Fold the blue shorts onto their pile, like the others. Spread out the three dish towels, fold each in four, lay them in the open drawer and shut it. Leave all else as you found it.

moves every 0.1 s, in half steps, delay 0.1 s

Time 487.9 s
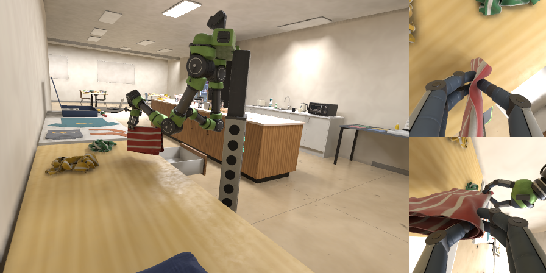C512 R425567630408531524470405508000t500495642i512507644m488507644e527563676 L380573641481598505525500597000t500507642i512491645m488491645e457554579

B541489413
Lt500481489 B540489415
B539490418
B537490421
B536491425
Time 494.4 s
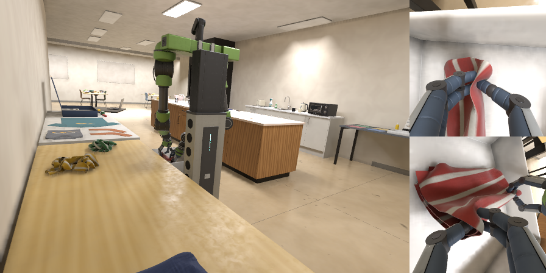C512 R445646700445568549479433571000t500495642i512507644m488507644e549560696 L417650737462592506579529554000t500506642i512491645m488491645e432563644

R545542528493498507500 L541536524496498507500
R545540528493498507500 L539536522496500507500
R546542526493500507500 L539536522496500507500
R544540526492500506500 L541536524496500507500
R542540525492500506500 L538534524496498507500
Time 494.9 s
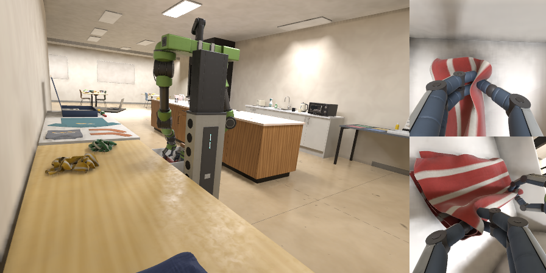C512 R452653705442568545482435574000t500495642i512507644m488507644e554559693 L424657741458591503577534554000t500506642i512491645m488491645e433561652

R541538524493500505500 L538532521496498507500
R538536521495498506500 L533528520496498507500
R535532521496498504500 L532526518
R533530520496500504500 L530524517496500504500
R532528518496500504500 L530524517
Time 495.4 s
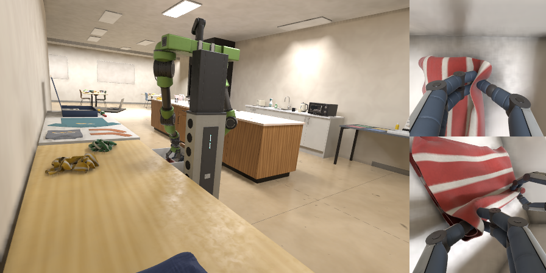C512 R460661709439568542483438576000t500495642i512507644m488507644e556558686 L431663746453588500575539554000t500506642i512491645m488491645e436557665

R528526514496500504500 L526522516497500503500
R522520512 L520518510
L513512504499500501500
R507506504
R504504501499500499500
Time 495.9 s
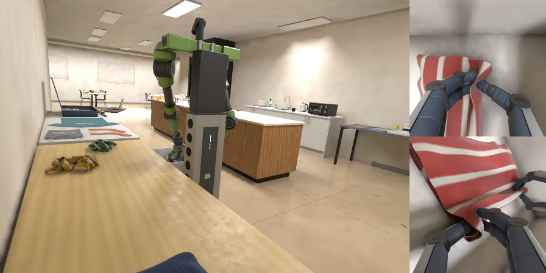C512 R464665712437567540485439578000t500495642i512507644m488507644e555558680 L436666749451587499574542553000t500506642i512491645m488489645e441548681

R501502501t500518489
hold
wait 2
Rt500518490 L498508493t500484491i500516493m500518493
Rt500512494i500489496m500489496 L498506493t500488494i500512495m500514495
R500498500t500499500i500499500m500499500 L498504493t500490496i500510496m500513496
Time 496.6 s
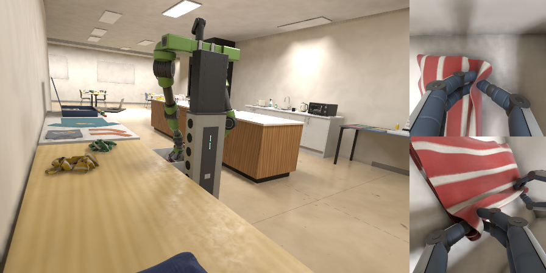C512 R465665712438567540485439578000t500495641i512507644m488507644e554558679 L436666749451587498574543552000t500506642i512491645m488489645e441547682

Rt500491503i500507502m500507502 L497502494t500494498i500507498m500509498
Rt500488504i500509502m500509502 L497500494t500505501i500498500m500500501
R500498497t500486504i500511502m500511502 L497498494t500512503i500492501m500494501
R500498497t500485504i500506501m500506501 L497498494i500493501m500494501
R500498497t500483503i500505500m500505500 L497496494t500517504i500489501m500489501
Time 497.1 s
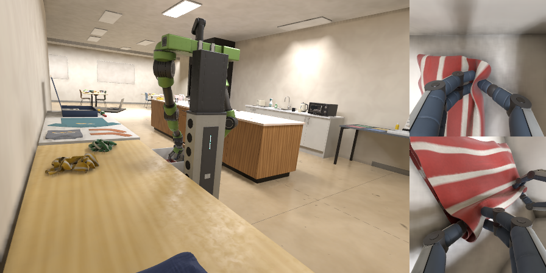C512 R465664713438567540485439578008t500489643i512515646m488515646e555558679 L436665749451587499574542553004t500509642i512487646m488488646e441549679

R503498497t500482503m500503500 L498496496t500517504i500495501m500495501
R505498494t500481503i500503500m500503500 Lt500522503i500494500m500493500
R508498491t500481503 L500498497t500521503i500497500m500497500
R516496485t500482503 L501500499t500525503i500495500m500495500
R520494481 L504500498t500524503
